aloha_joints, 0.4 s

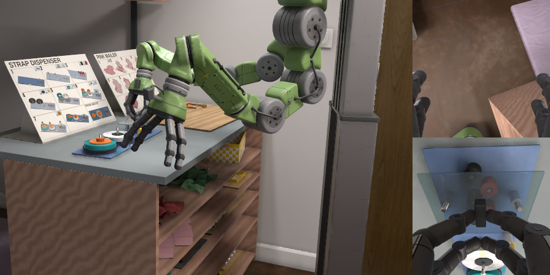R joints 4 24 38 51 150 136 -36, 634 -148 66, 10 33 -94, -98 21 -3, 9, tips 19 -13 146, 18 12 146, -18 6 144, -18 -8 144. L joints 45 -11 65 77 130 135 -129, 425 541 133, 30 30 -91, 82 -57 8, 126, tips 18 74 147, 18 -74 147, -18 -74 147, -18 74 147. Torso joints 677. Base. Camera 182 1621 449, 10 -96 -24, -99 -11 3
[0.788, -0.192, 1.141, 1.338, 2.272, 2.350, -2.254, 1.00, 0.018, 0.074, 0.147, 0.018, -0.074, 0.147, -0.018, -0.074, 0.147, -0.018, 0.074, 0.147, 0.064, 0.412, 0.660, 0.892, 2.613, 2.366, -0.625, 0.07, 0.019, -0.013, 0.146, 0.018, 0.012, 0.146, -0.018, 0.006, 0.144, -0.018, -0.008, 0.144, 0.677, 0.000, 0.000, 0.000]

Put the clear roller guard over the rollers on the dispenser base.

[0.789, -0.192, 1.141, 1.338, 2.272, 2.350, -2.254, 1.00, 0.018, 0.074, 0.147, 0.018, -0.074, 0.147, -0.018, -0.074, 0.147, -0.018, 0.074, 0.147, 0.063, 0.409, 0.638, 0.898, 2.633, 2.335, -0.610, 0.00, 0.019, -0.008, 0.145, 0.018, 0.006, 0.144, -0.018, 0.003, 0.142, -0.018, -0.005, 0.142, 0.677, 0.000, 0.000, 0.000]
